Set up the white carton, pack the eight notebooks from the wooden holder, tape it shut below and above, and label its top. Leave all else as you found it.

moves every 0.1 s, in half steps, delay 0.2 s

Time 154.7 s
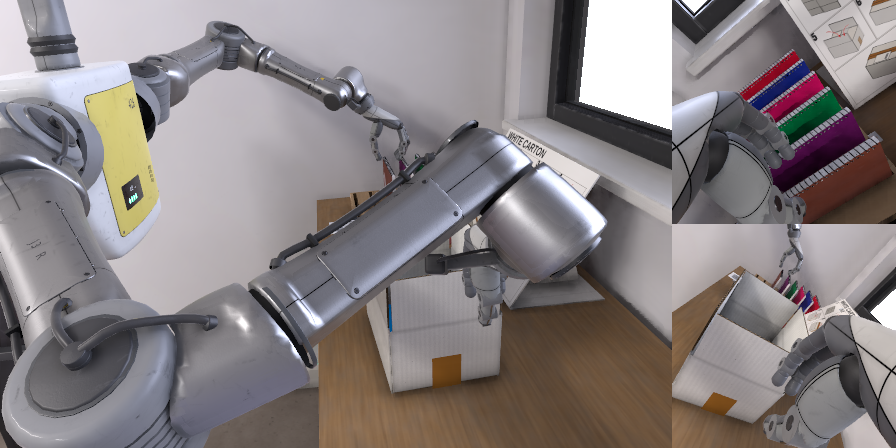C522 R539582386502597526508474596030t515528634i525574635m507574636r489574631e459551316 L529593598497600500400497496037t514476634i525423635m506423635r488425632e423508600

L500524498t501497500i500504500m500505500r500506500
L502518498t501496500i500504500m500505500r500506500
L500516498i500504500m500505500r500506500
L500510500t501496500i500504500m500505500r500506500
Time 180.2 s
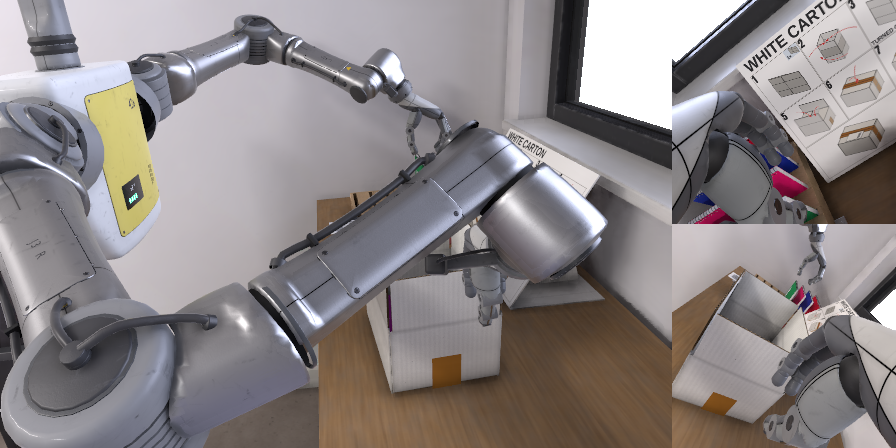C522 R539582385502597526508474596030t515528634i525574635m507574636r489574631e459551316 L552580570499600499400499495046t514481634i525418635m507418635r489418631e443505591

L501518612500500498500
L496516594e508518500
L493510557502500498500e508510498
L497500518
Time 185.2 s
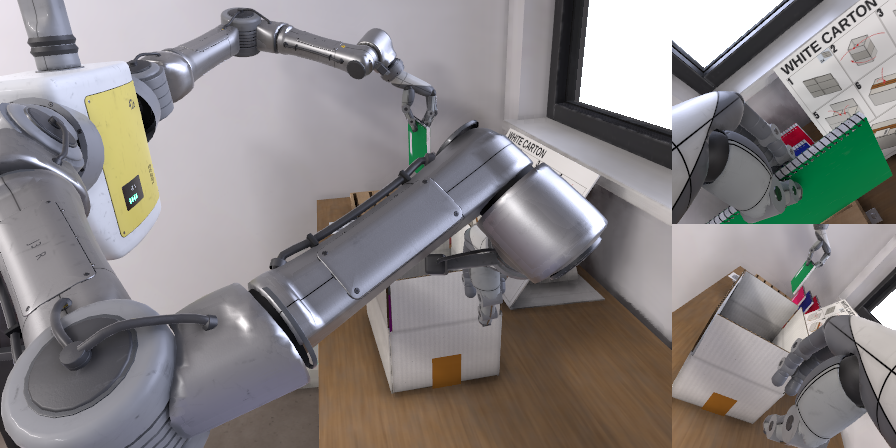C522 R538582385502597526508474596030t515528634i525574635m507574636r489574631e459551316 L548564571501600500400501496004t516463634i525443635m507443636r488444631e437498593

L488464372498496500500t501476491e537482476
L490470368498496500500t501476491e548482469
L492472368500496500500t501476491e556482462
L490474370500496502500t501476491e561484456
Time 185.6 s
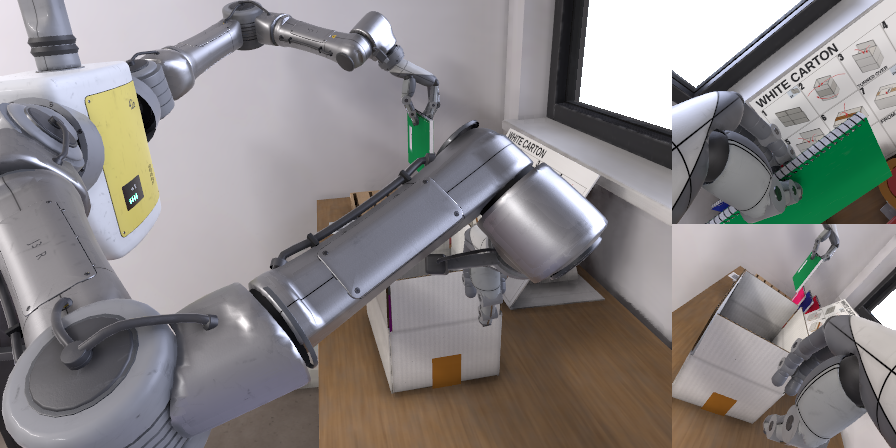C522 R539582385502597526508474596030t515528634i525574635m507574636r489574631e459551316 L546556546501600500400501493004t516463634i525443635m506443636r488444631e442494589

L490476370500494502500t501477491e565484450
L488474369t501477491e567482444
L484478369500496500500t501476491e566482438
L480482371500496498500t501476491e562484436
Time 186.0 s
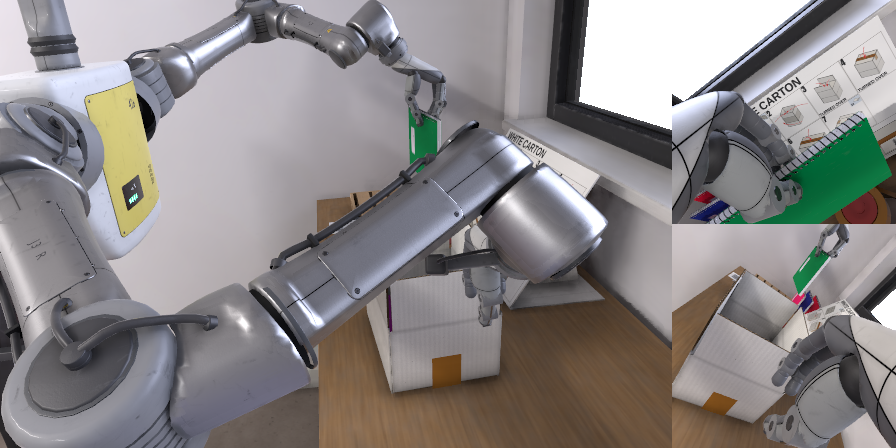C522 R539582385502597526508474596030t515528634i525574635m507574636r489574631e459551316 L544551518500600500401500489004t516463634i525443635m506443636r488444631e455490579

L476484373500498496500t500477491e562486430
L472488373500500496500t500477491e560486426
L470490374500500494500t500477491e557488422
L466494372500502494500t500476491e557490414
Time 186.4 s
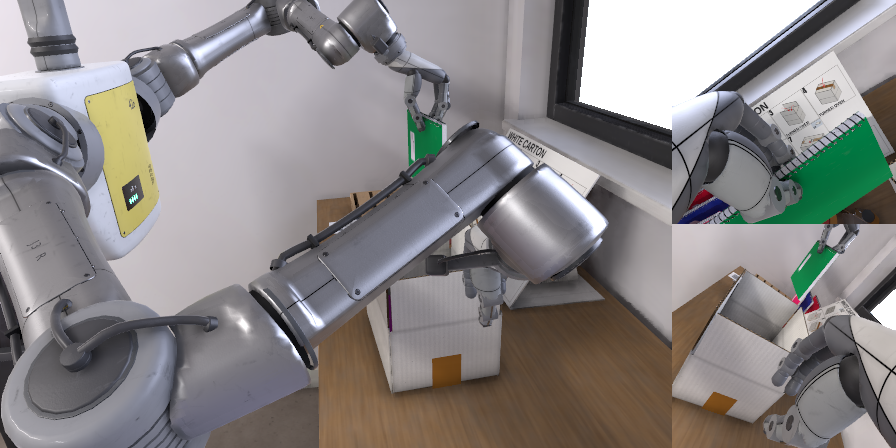C522 R539582385502597526508474596030t515528634i525574635m507574636r489574631e459551316 L540548491502600500401502487004t516463634i525443635m506443636r488444631e467487565

L462496374500502494500t500477491e552490409
L462496374502500492500t500477491e550490399
L462496374502500492500t500477491e545492391
L462496374500500492500t500477491e539492385
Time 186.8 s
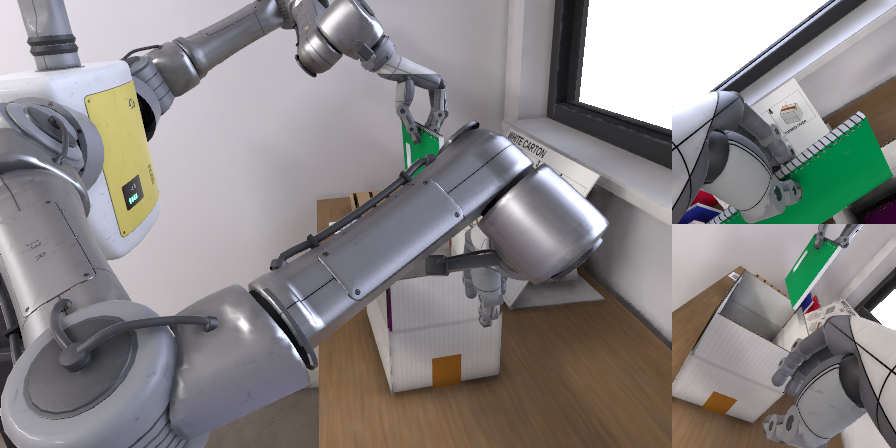C522 R539582385502597526508474596030t515528634i525574635m507574636r489574631e459551316 L533548464507600501401507487004t516463634i525443635m506443636r488444631e478484546

L465496384500500494500t500477491e531494390
L475496427t500477491
Lt500477491
Lt500477491
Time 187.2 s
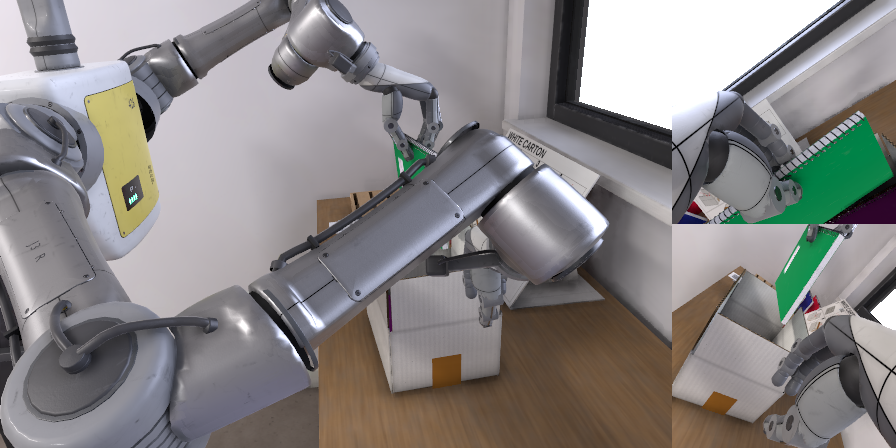C522 R539582385502597526508474596030t515528634i525574635m507574636r489574631e459550316 L527547440512599502402512487004t516463634i525443635m506443636r488444631e484482525

L498498508t499477491
Lt499477491
L498496498500500498500t499477491
L496518498498502506500t499477491m499509495
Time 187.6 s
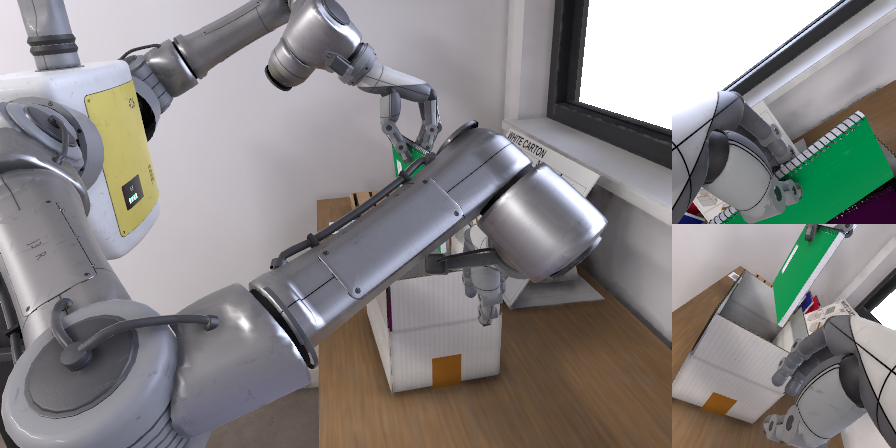C522 R539582385502597526508474596030t515528634i525574635m507574636r489574631e459550316 L527547441512599501401512487004t516463634i525443635m506443636r488444631e484482525

L492558502497502522500t499477491
L492588506496502532500t499477491
L492598504496502534500t499477491e520558499
L490594503496502532500t499477491
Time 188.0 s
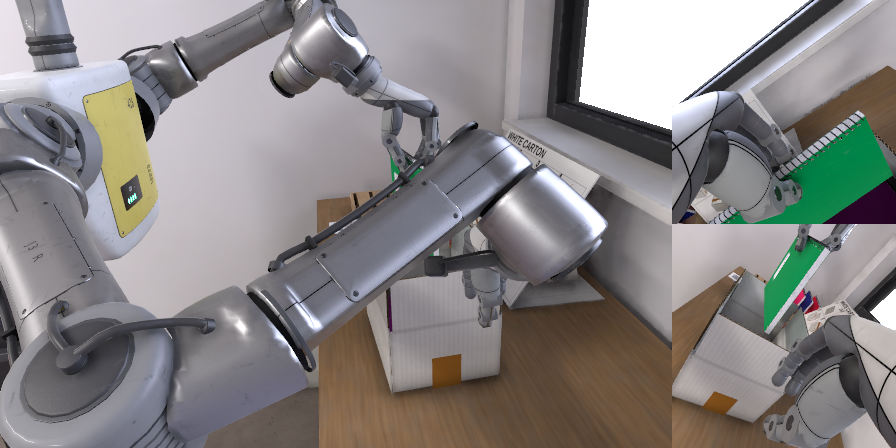C522 R538582385502597526508474596030t515528634i525574635m507574636r489574631e459550316 L526558440498600500401498488004t516463634i525443635m505444635r488444631e487489525

L488586501496502528500t499477491
L488578499496502526500t499477491
L486576501497500524500t499477491
L488576503497500522500t498477491
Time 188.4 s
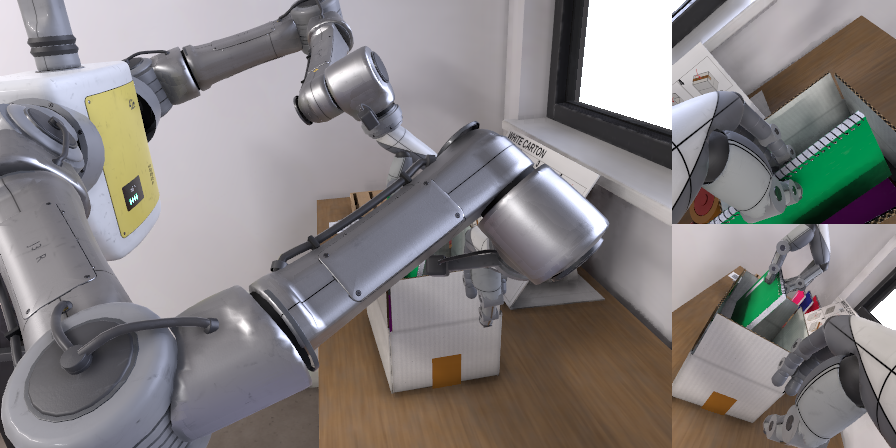C522 R539582385502597526508474596030t515528634i525574635m507574636r489574631e459551316 L523578440476597497403476490004t516463634i525443635m505444635r488444631e490501525

L488576501497500520500t498477491e509550491
L490558501497500516500t498477491
L492528500t498476491r500502499
Lt498476491i498511496
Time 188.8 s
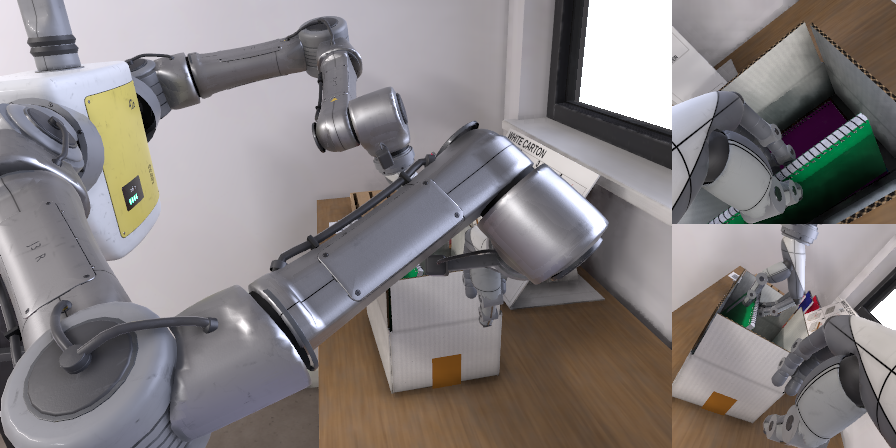C522 R539582385502597526508474596030t515528634i525574635m507574636r489574631e459551316 L521593440462592496408461491004t516464634i525443635m505444635r488444631e492511524

Lt498476491i498510496
Lt498475491
Lt498475491
Lt498475490
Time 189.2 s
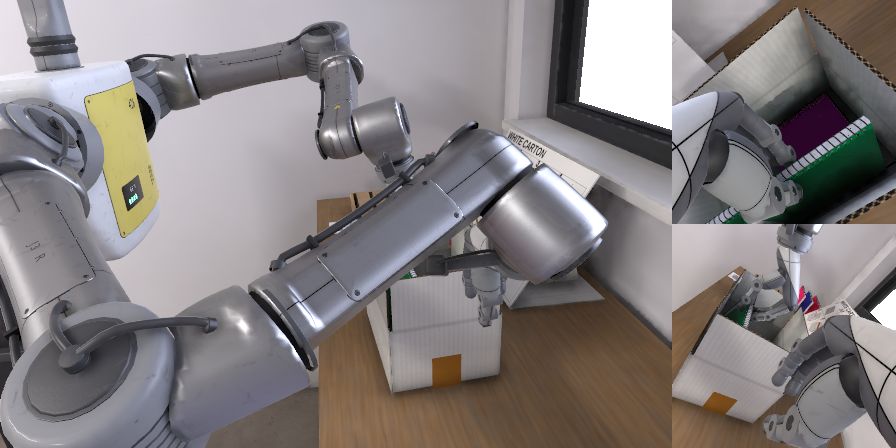C522 R539582385502597526508474596030t515528634i525574635m507574636r489574631e459551316 L520594440461592496408461491004t516464634i525444635m505444635r488444631e492512524

L498496504t498475490
L498496506t498475490
Lt498475490
Lt498475490
Lt497475490
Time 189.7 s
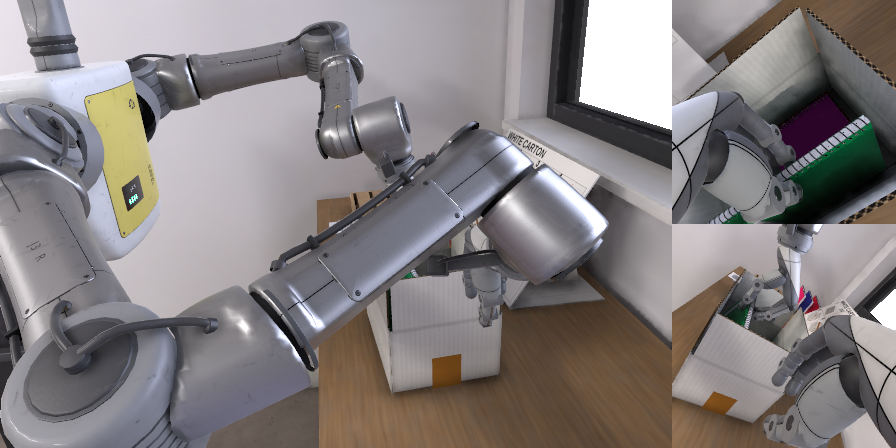C522 R539582385502597526508474596030t515528634i525574635m507574636r489574631e459551316 L520594440461592496408461491004t516464634i525444635m505444635r488444631e492512524

L500500502t498481493i498508497m500506497r500502499
L510506503502500492500t499493498i499503499m500502499r500501500
L524512505503500484500t500501500i500499500m500499500r500499500
L530518504503500478500
L530522506503500476500i500499500m500499500r500499500
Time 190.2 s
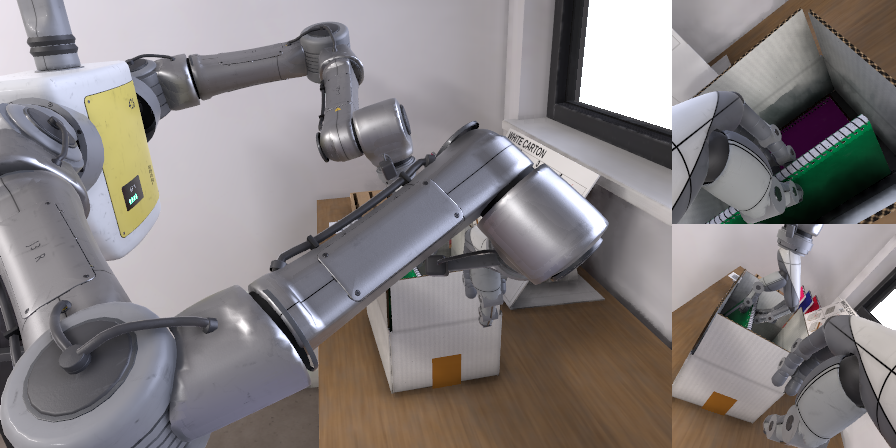C522 R539582385502597526508474596030t515528634i525574635m507574636r489574631e459551316 L525596441468595497406468490007t516466634i525442635m505442635r488443631e492513524

L528524506502498474500t500501500i500499500m500499500r500499500
L524526506502498472500t500502500i500497500m500497500r500497499
L518524505502500468500t499505499i500491499m500491499r500492499
L512520503504500466500t499508499i501486499m500487499r501491499e503522492
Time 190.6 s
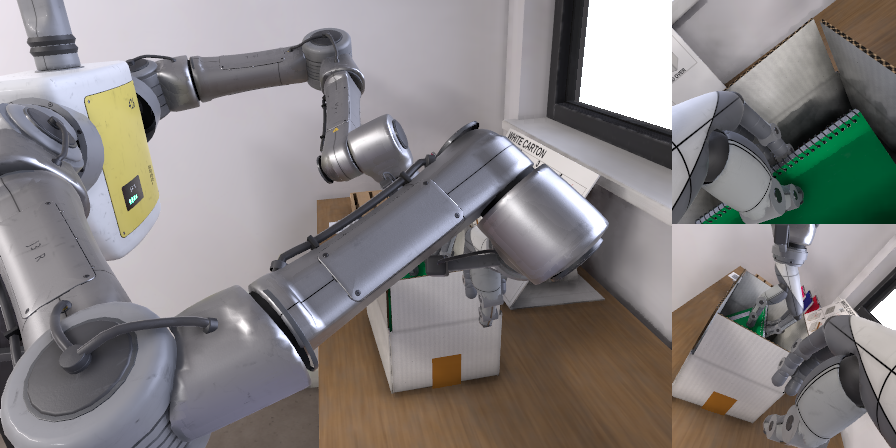C522 R539582385502597526508474596030t515528634i525574635m507574636r489574631e459551316 L531601441484599498402484489011t515468634i525440635m505441636r488440631e493517523

L508516503504500466500t498511499i500483498m501486500r501486499
L506502502502500468500t498511500i499485500m501488501r501486500
L500462502499500488500t499508501i499491501m501490501r500485500
L496418502499500512500t499503500r500486499e495438512
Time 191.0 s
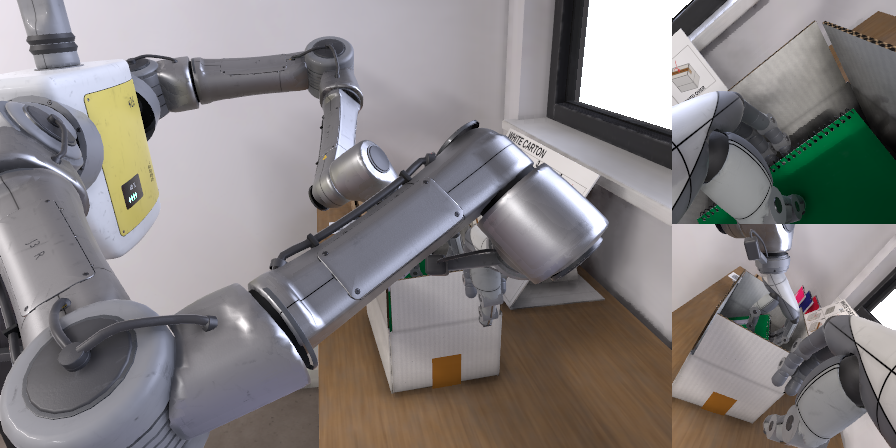C522 R539582385502597526508474596030t515528634i525574635m507574636r489574631e459550316 L535604442508600501401508490040t514479633i525421634m506425635r489424630e493521521

L494396504497500524500t500499501i500500501r500495500e491416515
L492394506498500526500r500502501e489424513
L499406522497500524500t500498500r500505501e485434523
L505426544497500520500
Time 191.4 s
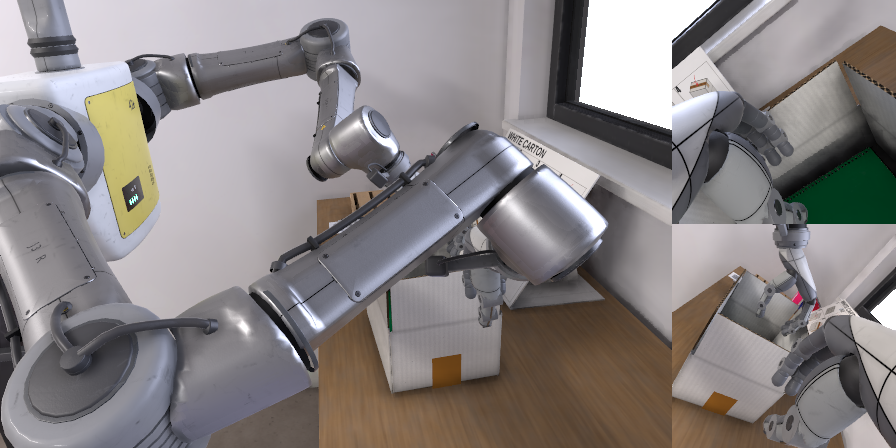C522 R539582385502597526508474596030t515528634i525574635m507574636r489574631e459550316 L534585442496600499401496489047t513482634i525418636m507418636r489414631e491507525

L513450575499500510500
L518470601500500502500
L524488621502500498500e467492588
L524494627502500496500e462496591
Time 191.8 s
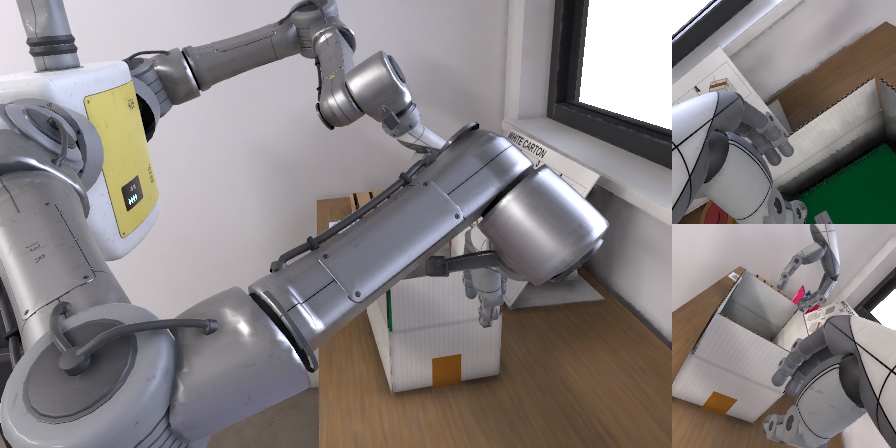C522 R539582385502597526508474596030t515528634i525574635m507574636r489574631e459551316 L537574459488599498401488490046t514480634i525418636m507418636r489417631e486499538

L524496627e457500589
L524498627500500496500
L526498627
L526498629502500496500
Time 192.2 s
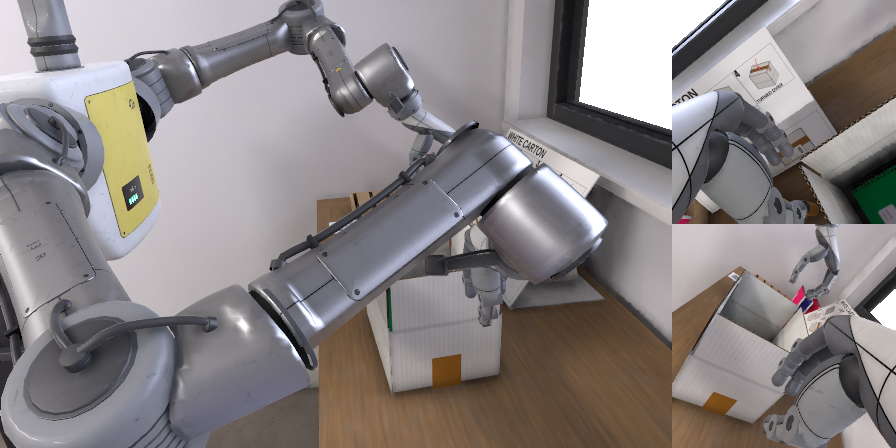C522 R539582385502597526508474596030t515528634i525574635m507574636r489574631e459551316 L542573482490600498401490490046t514480634i525418636m507418636r489417631e477499557

L526498629e452504563
L526502627500500496500e453504555
L526504625500500494500e455508551
L526506627502502492500e457514547
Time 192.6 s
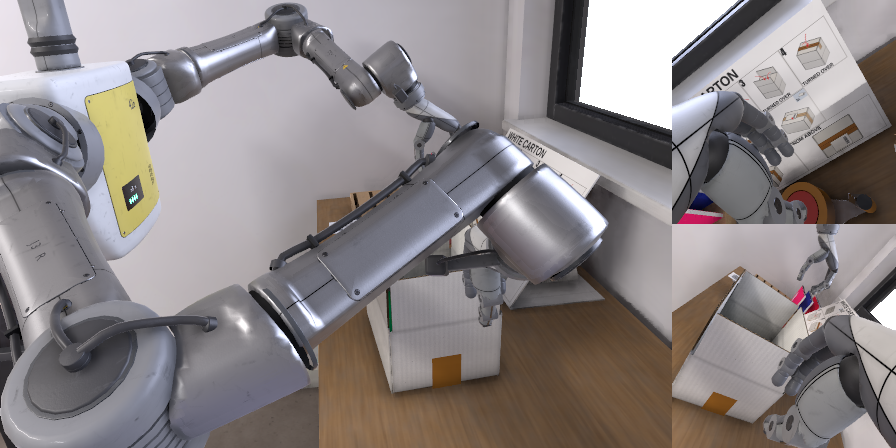C522 R539582385502597526508474596030t515528634i525574635m507574636r489574631e459551316 L548574509493600499401492490046t514480634i525418636m507418636r489417631e466500572

L528506627502502492500e460514541
L526510625502502492500e466518534
L528510625500504492500e472516528
L528512625500504492500e475516524
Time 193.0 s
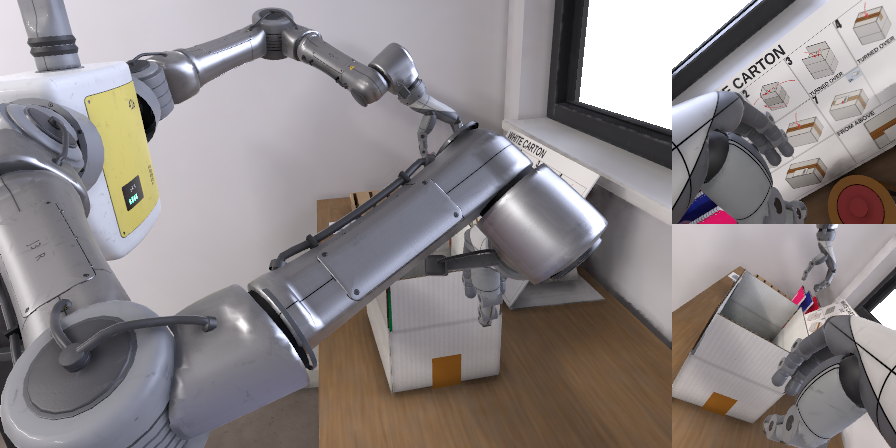C522 R539582385502597526508474596030t515528634i525574635m507574636r489574631e459551316 L555575535497600500400497492046t514480634i525418636m507418636r489417631e457502581

L528512625502502492500e481516517
L524512623502502492500e489518513
L523510615502502492500e493518508
L519510609502502492500e498516504
